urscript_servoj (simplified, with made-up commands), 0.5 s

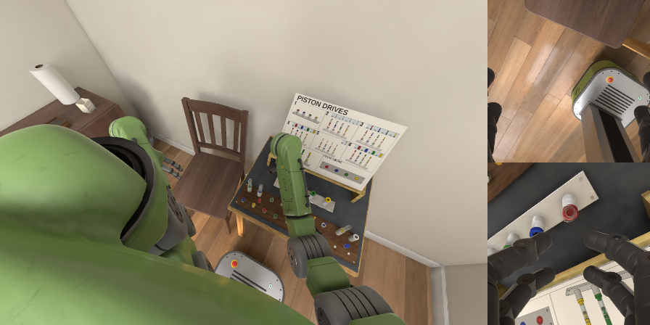R joints -36 19 13 83 114 133 105, 531 47 150, 28 -13 -95, 55 84 5, 28, tips 18 -22 146, 18 22 146, -18 22 146, -18 -22 146. L joints 60 -36 88 59 57 -143 117, 258 505 185, 0 0 -100, 51 -86 0, 126, tips 18 74 147, 18 -74 147, -18 -74 147, -18 74 147. Torso joints 756. Base. Camera 94 35 822, 49 26 -84, 47 -88 0
right: servoj([-0.6320, 0.3380, 0.2288, 1.4406, 1.9946, 2.3245, 1.8310])
right: rq_move(199)
right: set_thumb([0.018, -0.022, 0.146])
right: set_index([0.018, 0.022, 0.146])
right: set_middle([-0.018, 0.022, 0.146])
right: set_ring([-0.018, -0.022, 0.146])
left: servoj([1.0492, -0.6357, 1.5358, 1.0320, 0.9889, -2.5014, 2.0396])
left: rq_move(0)
left: set_thumb([0.018, 0.074, 0.147])
left: set_index([0.018, -0.074, 0.147])
left: set_middle([-0.018, -0.074, 0.147])
left: set_ring([-0.018, 0.074, 0.147])
set_torso([0.756])
set_base([0.000, 0.000, 0.0000])

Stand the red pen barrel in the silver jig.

right: servoj([-0.7718, 0.2569, 0.1993, 1.5198, 1.8850, 2.1821, 2.0178])
right: rq_move(205)
right: set_thumb([0.018, -0.020, 0.147])
right: set_index([0.018, 0.021, 0.146])
right: set_middle([-0.018, 0.021, 0.146])
right: set_ring([-0.018, -0.021, 0.146])
left: servoj([1.0466, -0.6353, 1.5354, 1.0318, 0.9878, -2.5005, 2.0413])
